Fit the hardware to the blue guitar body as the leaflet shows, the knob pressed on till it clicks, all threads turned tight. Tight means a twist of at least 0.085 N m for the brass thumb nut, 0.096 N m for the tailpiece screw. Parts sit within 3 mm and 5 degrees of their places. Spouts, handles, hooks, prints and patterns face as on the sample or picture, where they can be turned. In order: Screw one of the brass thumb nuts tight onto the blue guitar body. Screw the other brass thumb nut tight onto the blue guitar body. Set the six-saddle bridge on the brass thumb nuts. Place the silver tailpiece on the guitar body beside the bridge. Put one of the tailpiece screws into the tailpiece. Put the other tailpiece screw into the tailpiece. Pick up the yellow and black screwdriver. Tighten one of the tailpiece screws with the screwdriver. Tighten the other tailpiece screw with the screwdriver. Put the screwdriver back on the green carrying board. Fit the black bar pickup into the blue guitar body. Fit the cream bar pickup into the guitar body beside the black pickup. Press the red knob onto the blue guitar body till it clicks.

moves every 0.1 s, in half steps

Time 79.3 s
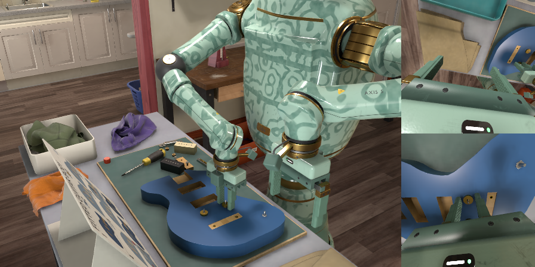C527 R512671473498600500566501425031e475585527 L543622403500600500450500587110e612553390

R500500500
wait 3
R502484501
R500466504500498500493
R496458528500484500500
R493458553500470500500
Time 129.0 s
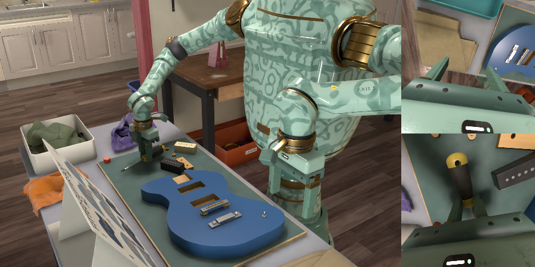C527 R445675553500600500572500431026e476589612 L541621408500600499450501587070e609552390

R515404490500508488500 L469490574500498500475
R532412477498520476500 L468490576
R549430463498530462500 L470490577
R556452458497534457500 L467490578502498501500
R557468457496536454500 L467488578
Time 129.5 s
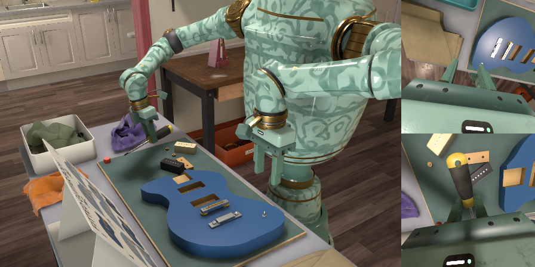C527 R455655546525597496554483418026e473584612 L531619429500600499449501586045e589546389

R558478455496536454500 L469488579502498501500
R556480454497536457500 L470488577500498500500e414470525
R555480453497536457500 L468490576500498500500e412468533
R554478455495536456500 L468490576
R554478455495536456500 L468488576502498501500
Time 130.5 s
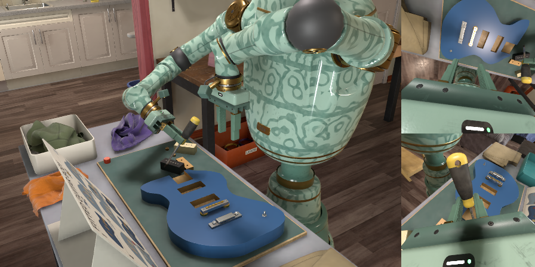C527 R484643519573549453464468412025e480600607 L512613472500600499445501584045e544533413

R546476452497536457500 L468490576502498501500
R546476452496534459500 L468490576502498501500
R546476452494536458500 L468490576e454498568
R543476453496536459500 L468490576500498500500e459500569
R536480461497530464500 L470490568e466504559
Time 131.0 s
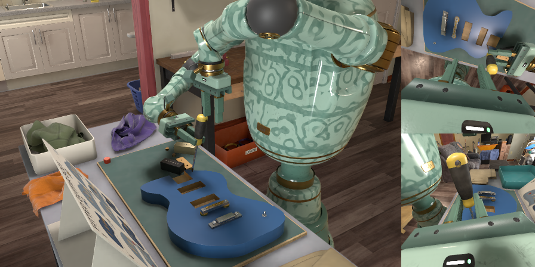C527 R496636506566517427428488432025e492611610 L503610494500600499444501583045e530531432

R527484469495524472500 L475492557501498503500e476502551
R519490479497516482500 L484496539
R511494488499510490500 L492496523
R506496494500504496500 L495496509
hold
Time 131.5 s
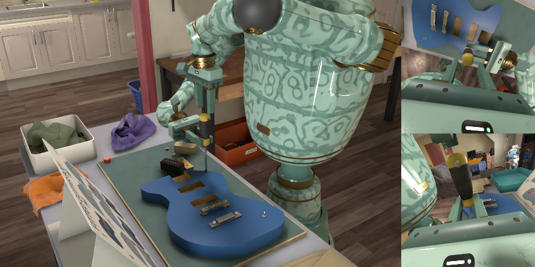C527 R501634501557506418418500443025e500616611 L499609504499600499443500582045e526531441

L500500500
hold
hold
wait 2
L500520496
L501542494
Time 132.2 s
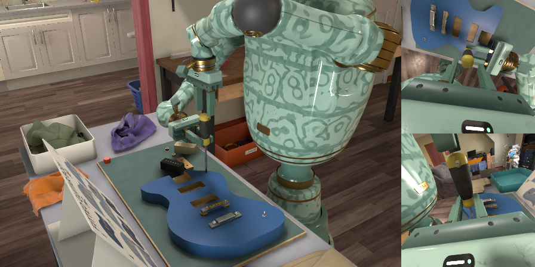C527 R501634501557506418418500442025e499616611 L499612503499600499443500582045e526532441

L500554496
L499554497
L500550500
L502544501
L502532501
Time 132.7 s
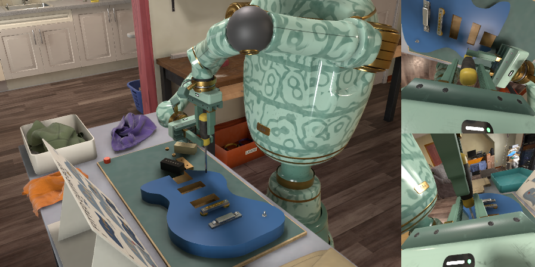C527 R501634501558506418418500442025e499616611 L498626503499600499443500582045e523541442

L500518500
L500508500
L502502501
hold
L501498498500500500460
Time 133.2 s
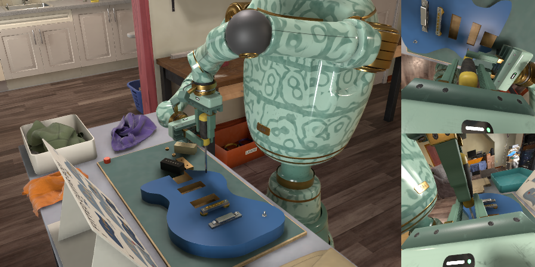C527 R501634501558506418418500442025e499616611 L499628503499600499443500582045e522543442

L501498498500500500460
L502500501500500500460
L502500501500500500490
L502500501500500500490
L500500500500500500490
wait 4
R502500501500500500519
hold
hold
R500498500
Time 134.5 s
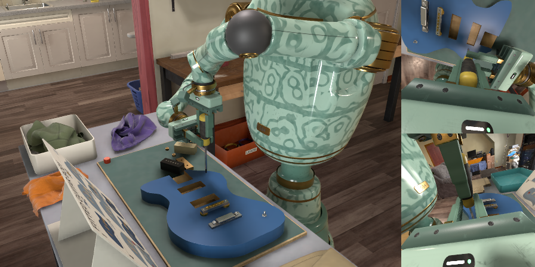C527 R501634501558506418418500442025e500616611 L498628503499600499443500582027e522543442

hold
hold
L502498501
hold
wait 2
R486500520
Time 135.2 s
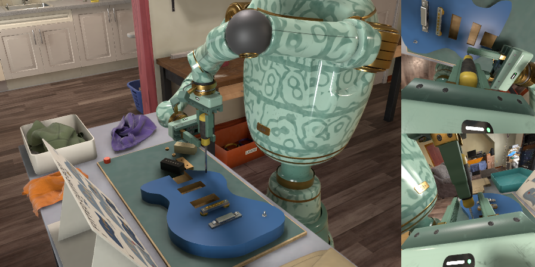C527 R500634501558506418418500442044e499616611 L498628503499600499443500582027e522543442

R471500543
R463500553
R466500552 L500500496500498500500
R475500536 L502500471500488500500
R486500520 L507500444500474500500
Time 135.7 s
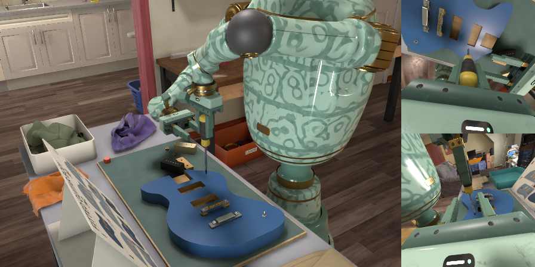C527 R492634514557506418418500443044e498610617 L499628500499600499440500580027e523542440

R494498506 L508500417500464500500
L508502401500456500500e540490426
L509502395500452500500e548494419
R502500501e505504499 L509502395500452500500e552490428
L511502396498452499500e553492436
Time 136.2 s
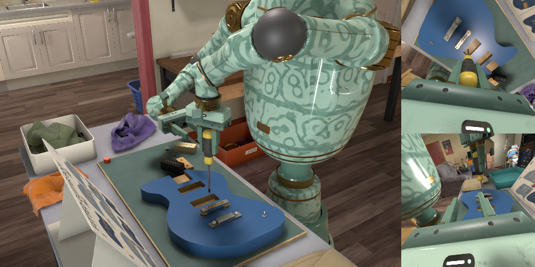C527 R491634514557506418418500443044e498609617 L501629473499600499413499549027e535539420

L507502398498454499500e555496439
L507504412500460500500e551492451
L506508430500468500500e539500464
L503510458498482499500
L502516485498494499500
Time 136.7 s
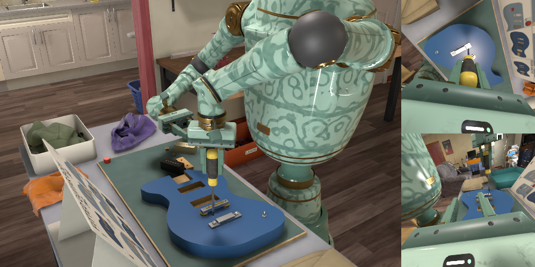C527 R491634514557506418418500443044e498609618 L503631452500600499401500517027e547539408

L501510498
hold
hold
hold
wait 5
L499502502
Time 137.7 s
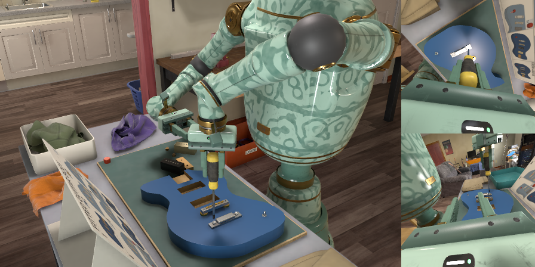C527 R491634515557506418418500443044e498609617 L503632452500600499401500517027e546540408

L501506503500502500500
L501510503
L502510501500502500500
L500508500
L500506500500508500500
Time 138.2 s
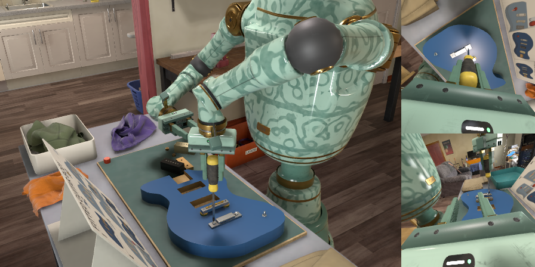C527 R491634515557506418418500443044e498609617 L503635452500600499402500518027e545542408

L502504501500544500500
L502502501502584501500
L502502501502602501500
L500502500502606501500
L500502500503606499500
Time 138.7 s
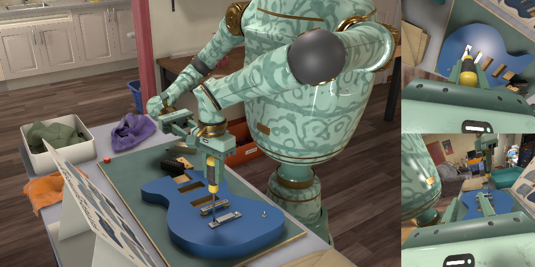C527 R491634514557506418418500443044e498609617 L503635452500600498439502579027e547547406

L500502500503604499500
L502502501502606501500
L502502501502606501500
L500502500502606501500
L500502500503606499500
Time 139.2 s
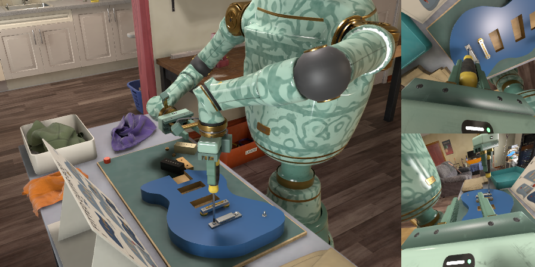C527 R491634515557506418418500443044e499609618 L503635451499600498534502594027e549553404

L500502500503606499500
L500500500500604500500
L500500500500604500500
L500500500500604500500
L500500500500604500500
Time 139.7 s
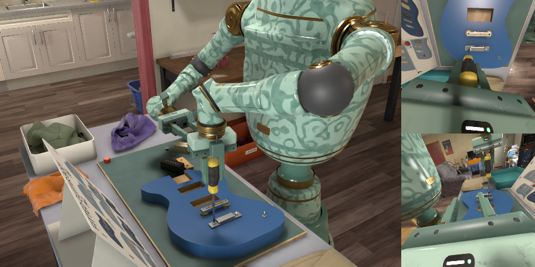C527 R491634515557506418418500443044e498609618 L503635451500600499598500521027e551559402

L500500500500606500500
L500500500500606500500
L499500502499604502500
L499500502499604502500
L497500501499604502500
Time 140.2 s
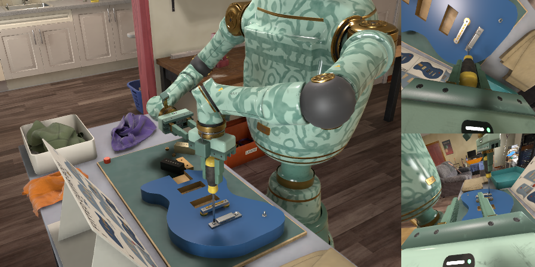C527 R491634515557506418418500443044e499609618 L502636451500600499570499429027e552565402

L497500501501604503500
L497500501501604503500
L499500502501604503500
L499500502501604503500
L499500502501606503500
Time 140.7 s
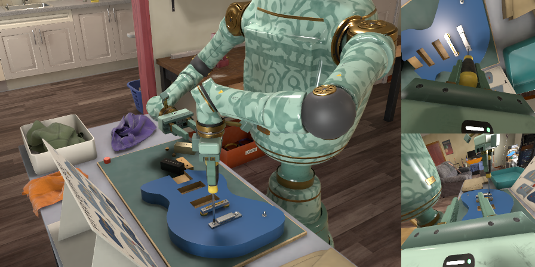C527 R491634515557506418418500443044e498609617 L503636452501600498478499403027e553570402

L499500502501604503500
L499500502502604504500
L499500502502598504500
L499500502502560504500
L499500502501520503500
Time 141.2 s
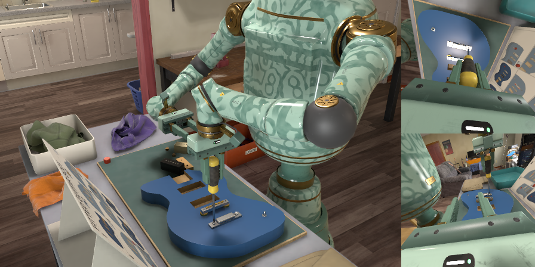C527 R491634514557506418418500443044e498609617 L503636452501600498412500453027e554574402

hold
hold
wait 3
L500494500502500504500
L503490499502496504500
L503492499501458503500
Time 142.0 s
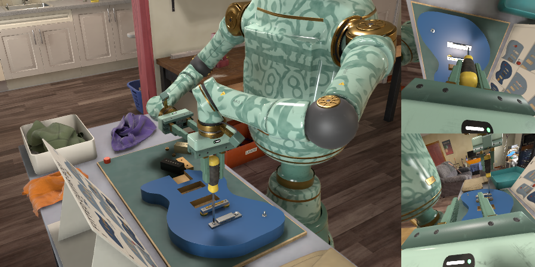C527 R491634515557506418418500443044e499609618 L503635452500600499411499454027e555574402

L502496501500416500500
L499498502500400500500
L499500502500398500500
L500500500501396498500
L500498500500396500500
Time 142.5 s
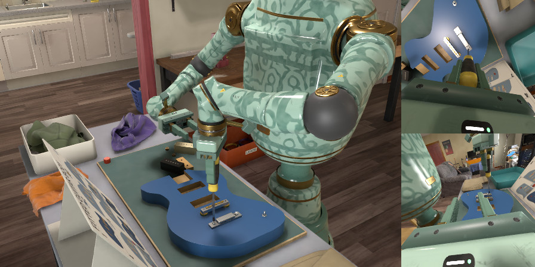C527 R491634515557506418418500443044e499609618 L503635452500600499481499402027e553569402

L500498500500396500500
L500498500500396500500
L500498500500396500500
L498498499500398500500
L499500497500398500500
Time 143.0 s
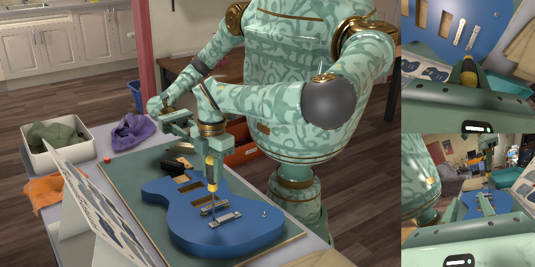C527 R491634515557506418418500443044e499609618 L502634452500600498572499431027e552563402

L501500498502396501500
L500498500502396501500
L501498498501396498500
L501498498501396498500
L503500499500396500500
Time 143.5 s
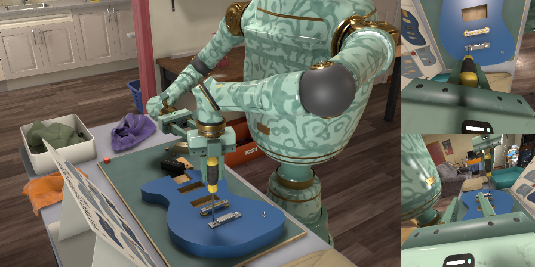C527 R491634515557506418418500443044e499609618 L502634451499600499597501523027e551558402

L503498499500398500500
L503498499500398500500
L503498499501396498500e491472508
L503500499501396498500
L502498501500396500500
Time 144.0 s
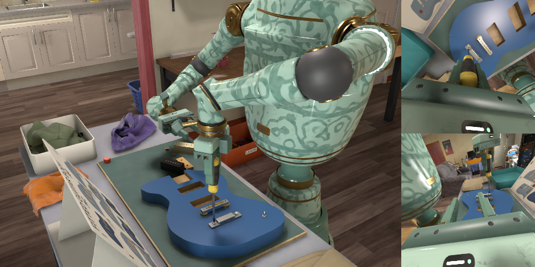C527 R491634515557506418418500443044e498610618 L503634451500600499534501594027e549552404

L502498501500396500500
L503498499500396500500
L503500499500404500500
L502502501500440500500
L500502500
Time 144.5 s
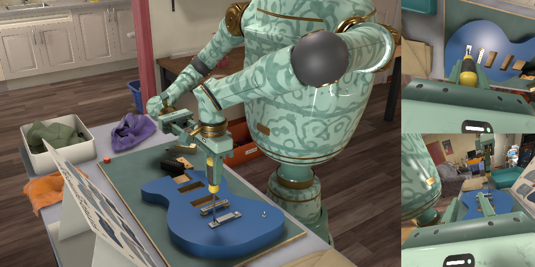C527 R491634515557506418418500443044e498610618 L503635451500600499451501587027e548546406

L500504500
L500504500500508500500
L501504498500544500500
L499500497499582502500
L498500499499600502500
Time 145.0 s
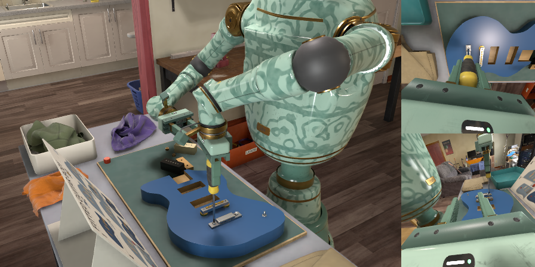C527 R491634515557506418418500443044e498610618 L503635451500600500481500598027e549549404

L498500499497604501500
L498500499499604502500
L498500499499604502500
L499500502499602502500
L499500502499602502500
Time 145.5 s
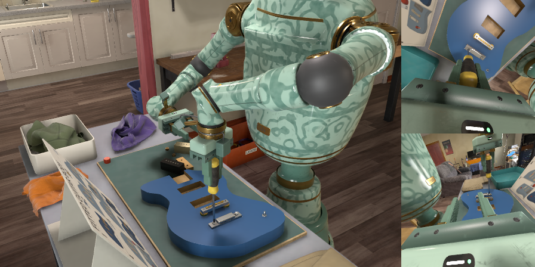C527 R491634515557506418418500443044e498610618 L503636451500600499572500570027e550555403

L499500502499604502500
L499500502499604502500
L499500502499604502500
L499500502501602503500
L499500502501602503500
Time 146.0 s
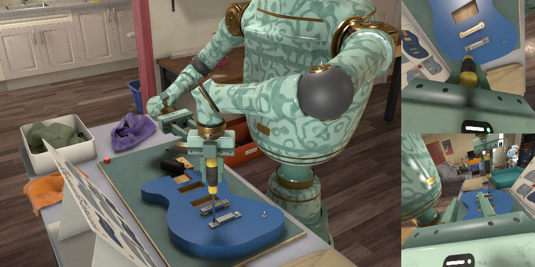C527 R491634515557506418418500443044e498610618 L502636451500600499598499478027e551561402

L501500503501604503500
L501500503501604503500
L501500503501602503500
L501500503500602500500
L502500501502604501500
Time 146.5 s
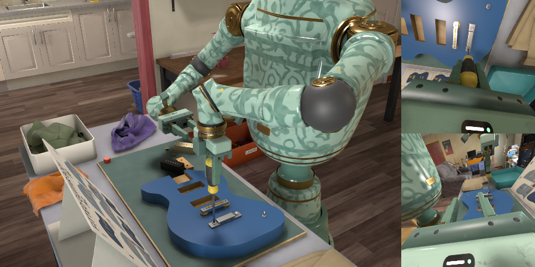C527 R491634515557506418418500443044e498610618 L503636452500600498535498406027e552566402

L502500501502604501500
L502500501502604501500
L502500501502602501500
L502500501500602500500
L502500501500604500500
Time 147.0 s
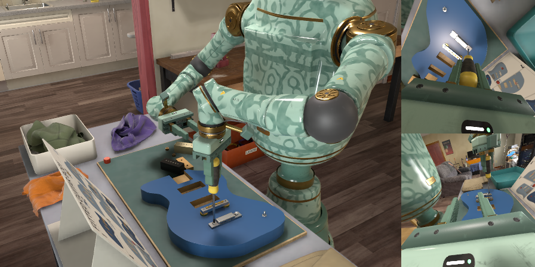C527 R491634515557506418418500443044e498610618 L503636452500600498441499420027e553572402

L503500499502596501500
L503500499502558501500
L500500500500520500500
hold
hold
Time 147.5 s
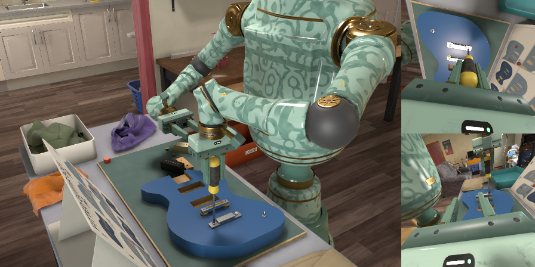C527 R491634515557506418418500443044e498610618 L503636451500600499411499455027e554574402

L502494501500502500500
L503490499500496500500
L500492500500458500500
L499496502500418500500
L499498502500400500500
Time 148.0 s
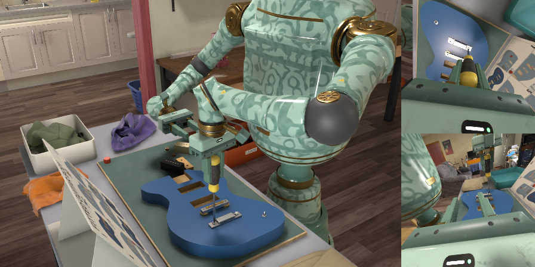C527 R491634515557506418418500443044e498610618 L503635452500600499429499429027e554571402

L500500500502396501500
L500498500502396501500
L500498500500398500500
L497498501498398499500
L497500501500396500500
